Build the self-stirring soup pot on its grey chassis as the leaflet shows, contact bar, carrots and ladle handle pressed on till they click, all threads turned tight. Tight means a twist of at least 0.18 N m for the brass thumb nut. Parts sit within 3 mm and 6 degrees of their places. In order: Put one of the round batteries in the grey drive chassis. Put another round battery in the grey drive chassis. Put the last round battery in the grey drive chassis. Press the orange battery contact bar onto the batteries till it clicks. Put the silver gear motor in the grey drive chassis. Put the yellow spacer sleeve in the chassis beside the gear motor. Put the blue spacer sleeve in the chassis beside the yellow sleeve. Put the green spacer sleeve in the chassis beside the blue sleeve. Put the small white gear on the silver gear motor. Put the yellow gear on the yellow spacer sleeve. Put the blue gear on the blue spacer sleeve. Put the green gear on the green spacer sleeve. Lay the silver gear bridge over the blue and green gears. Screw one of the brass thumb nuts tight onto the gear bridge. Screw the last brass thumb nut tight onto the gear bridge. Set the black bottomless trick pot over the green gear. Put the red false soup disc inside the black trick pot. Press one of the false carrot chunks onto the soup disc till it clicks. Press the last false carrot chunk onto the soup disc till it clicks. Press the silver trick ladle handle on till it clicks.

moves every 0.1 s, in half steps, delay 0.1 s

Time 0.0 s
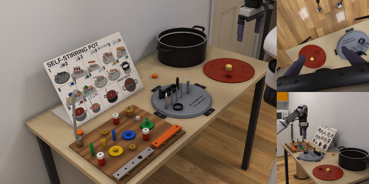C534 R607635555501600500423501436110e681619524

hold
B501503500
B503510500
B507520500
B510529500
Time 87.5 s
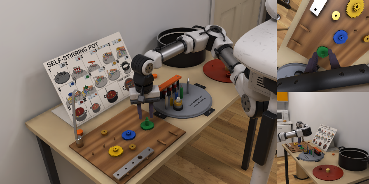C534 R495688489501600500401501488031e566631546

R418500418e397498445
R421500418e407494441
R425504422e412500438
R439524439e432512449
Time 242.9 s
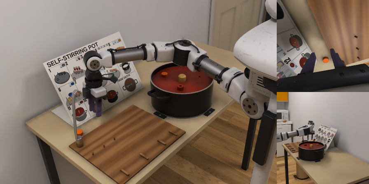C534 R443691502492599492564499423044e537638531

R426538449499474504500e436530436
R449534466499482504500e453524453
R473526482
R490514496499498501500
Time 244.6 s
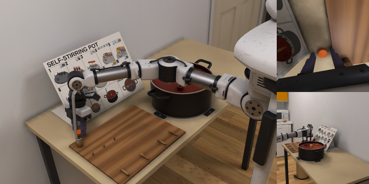C534 R428705492491599490575500434044e522648516

hold
hold
hold
hold
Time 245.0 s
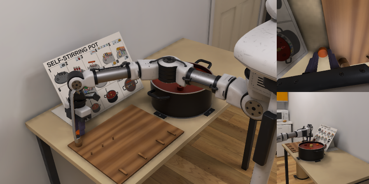C534 R428705491491599490575500434028e522649516

hold
R500496503
R504478507
R523448514e523470525
R544426521e538454541
R564416530e555450555
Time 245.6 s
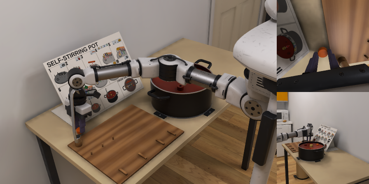C534 R429700493491599490575500434028e523646518

R572416532e561456555
R576414534e567454552
R579416534499500499500e568458548
R584422538e575460547
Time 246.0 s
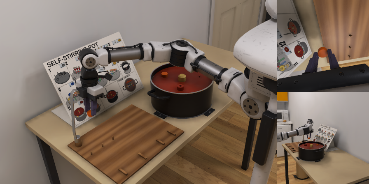C534 R443683499490599490575501434028e536636529

R589432541e579466545
R596446542e588474545
R602460545e596482545
R605478548e600494544
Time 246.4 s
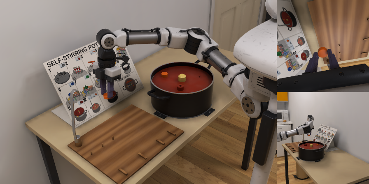C534 R461669507490599490575501434028e552629539

R608490548e606502541
R610498548e612508535
R610500548e613510528
R609500549e612514521
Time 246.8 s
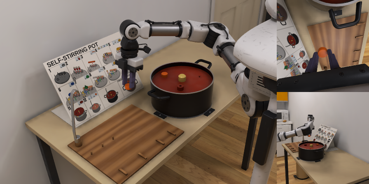C534 R483666517490599490575501433028e574628547

R609498549e613514514
R610500551e615518507
R609500549e613520500
R609500549e612522493
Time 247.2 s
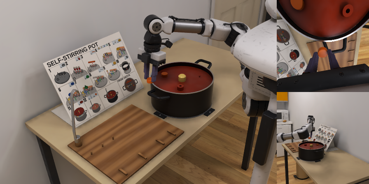C534 R505666527491599490575501434028e597631550

R610500548e610522486
R609500549e613506474
R609500549e613492463
R609502549e606500459
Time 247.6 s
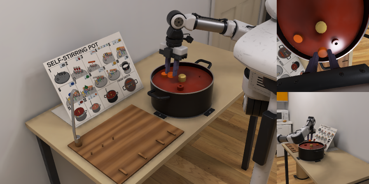C534 R528666537491599490575500434028e620635547

R608508548500500500500e602502452
R600518544e592496448
R589526538e575504453
R559530525e548518472
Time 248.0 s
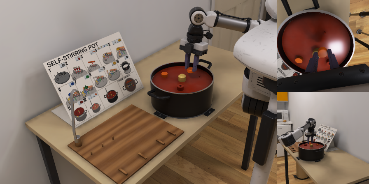C534 R549668547490599490575500434028e641634538

R531528514e524520487
R511516506e510512496
R503506503e501500499
hold
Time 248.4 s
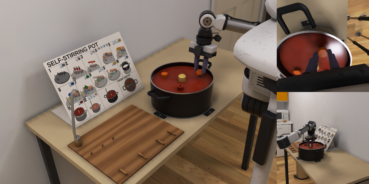C534 R558673551491599490575500434028e648638534

hold
R500506500
R501512501
R500514503
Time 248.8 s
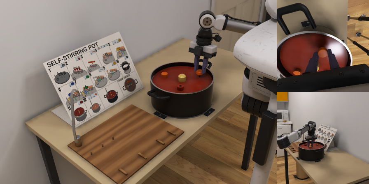C534 R558674551491599490575500434028e648637534

R499514501
R499514499
R500512500
hold
